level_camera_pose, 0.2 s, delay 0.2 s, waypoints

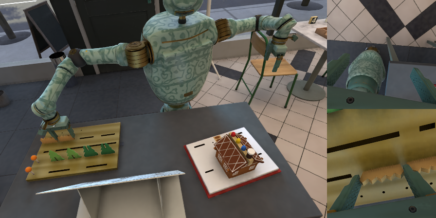R -563 728 603, 0 100 0, -99 0 -11, 76. L 550 563 913, 0 100 0, -4 0 -100, 110. Base. Camera 763, -5 69 73, 100 7 0
R359682401500600500401500489076 L637641478500600500496500400110 B500500500

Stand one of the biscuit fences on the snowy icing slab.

R359680401500600500401500488074
